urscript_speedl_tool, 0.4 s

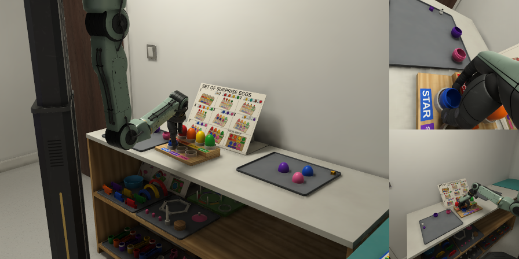R -107 657 1838, 0 100 0, -12 0 99, 27, tips 19 24 148, 19 87 150, 8 54 76, -13 52 67. Camera 1468, 0 31 95, 100 1 0

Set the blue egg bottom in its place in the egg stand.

speedl(in_tool([0.000, 0.000, -0.032, 0.00, 0.00, 0.00]), a=5)
rq_move(166)
set_thumb([0.000, -0.023, 0.000])
set_index([0.000, 0.027, 0.000])
set_middle([0.000, 0.000, 0.015])
set_ring([0.000, -0.005, 0.014])
